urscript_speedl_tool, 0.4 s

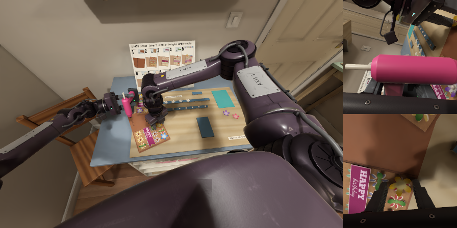R -73 572 324, 0 100 0, 72 0 69, 45. L -206 456 408, 91 11 39, -3 98 -20, 48. Base. Head -23 55. Camera 599, 0 82 57, 100 0 0

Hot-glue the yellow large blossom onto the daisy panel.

speedl(in_tool([-0.001, 0.000, -0.021, 0.00, 0.00, 0.00]), a=5) # right
rq_move(153) # right
speedl(in_tool([0.000, 0.000, 0.000, 0.00, 0.00, 0.00]), a=5) # left
rq_move(146) # left
set_base([0.000, 0.000, 0.000])
set_head([0.00, 0.00])
